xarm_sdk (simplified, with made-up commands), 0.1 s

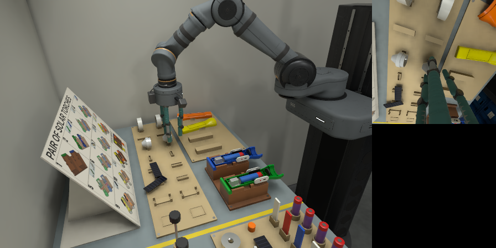R 595 -150 846, 1 0 -100, -51 -86 0, 50. Base. Camera 768 640 1324, -25 -84 -48, -95 31 -6
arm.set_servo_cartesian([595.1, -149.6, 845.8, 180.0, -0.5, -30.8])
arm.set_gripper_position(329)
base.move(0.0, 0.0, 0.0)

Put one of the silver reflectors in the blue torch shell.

arm.set_servo_cartesian([580.9, -135.7, 860.8, 180.0, -0.4, -30.8])
arm.set_gripper_position(301)
